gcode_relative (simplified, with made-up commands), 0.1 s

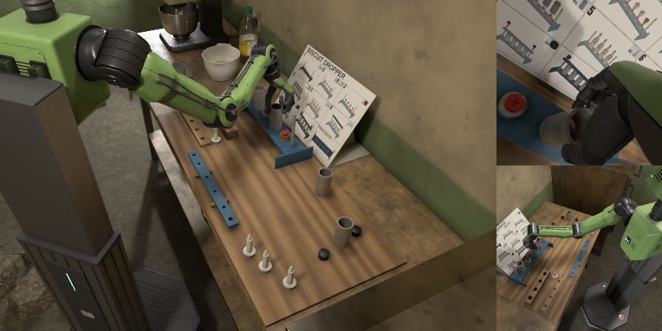R 573 -400 151, -24 12 -96, 60 -76 -25, 41, tips 15 19 124, 24 76 125, 6 75 125, -10 41 63. Base. Camera -622 -697 969, 71 24 -66, 32 -95 0

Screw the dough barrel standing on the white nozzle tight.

G91 G1 X-0.3 Y0.1 Z-0.1 A1.8 B-2.5 C-12.0 S26.1
